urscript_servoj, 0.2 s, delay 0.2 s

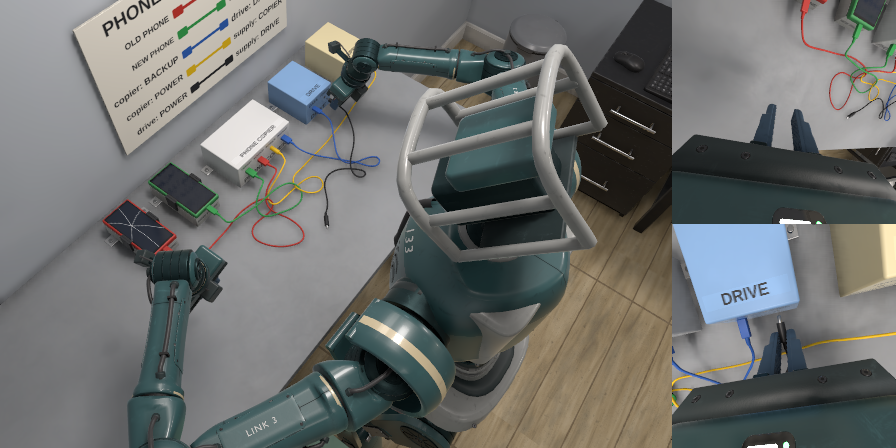R joints 63 58 -72 85 68 -66 27, 560 -373 51, 33 1 -94, 0 -100 -1, 10. L joints 107 69 -111 120 97 -64 51, 411 237 158, 15 -29 -95, 1 -96 29, 23. Torso joints 436. Base. Camera -4 475 1122, 27 -44 -85, -80 -60 5
servoj([1.1013, 1.0166, -1.2570, 1.4794, 1.1900, -1.1512, 0.4761]) # right
rq_move(232) # right
servoj([1.8742, 1.2072, -1.9408, 2.1030, 1.7011, -1.1247, 0.8861]) # left
rq_move(202) # left
set_torso([0.436])
set_base([0.000, 0.000, 0.0000])

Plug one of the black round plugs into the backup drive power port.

servoj([1.1083, 0.9890, -1.2535, 1.4384, 1.1915, -1.1533, 0.4582]) # right
rq_move(255) # right
servoj([1.8741, 1.2066, -1.9409, 2.1021, 1.7019, -1.1249, 0.8856]) # left
set_base([0.000, 0.000, 0.0002])
